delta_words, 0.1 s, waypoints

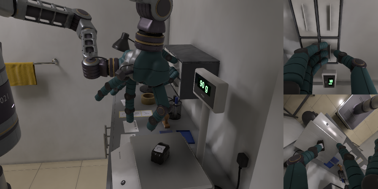R -7 347 642, -12 99 5, -77 -13 62, 61, tips 0 -52 232, 37 164 206, 0 37 252, -37 164 206. L 132 254 933, 99 0 10, 1 -100 -1, 21, tips 0 26 232, 37 -24 235, 0 -23 234, -37 -23 234. Camera 1484, 0 38 92, 100 0 0

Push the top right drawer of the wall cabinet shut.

R down 1 tipaway 0 open 1t500500500i500500500m500500500r500500500 L left 4 down 1 tipaway 0 open 20t500511500i500489500m500488500r500488501
